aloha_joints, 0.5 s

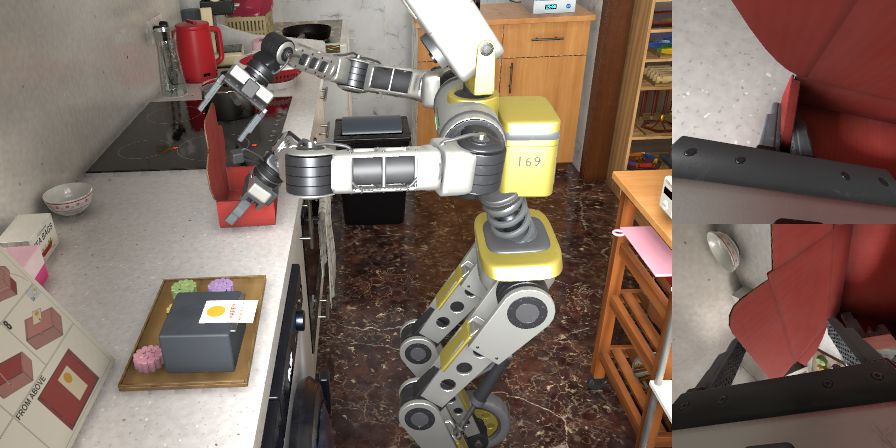R joints 89 33 -64 91 -108 70 -50, 589 -67 208, 60 44 -67, -70 -11 -70, 101. L joints 95 19 -104 96 -130 77 -85, 562 51 27, 68 10 -73, 14 -99 0, 9. Torso joints 367. Base. Camera 174 1309 684, 11 -88 -47, -99 -10 -5
[1.663, 0.329, -1.819, 1.682, -2.277, 1.342, -1.477, 0.08, 1.553, 0.570, -1.119, 1.587, -1.877, 1.230, -0.875, 0.91, 0.367, 0.000, 0.000, 0.000]

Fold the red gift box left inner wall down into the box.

[1.645, 0.317, -1.849, 1.689, -2.338, 1.349, -1.429, 0.00, 1.550, 0.566, -1.121, 1.575, -1.881, 1.221, -0.887, 0.91, 0.366, 0.000, 0.000, 0.000]
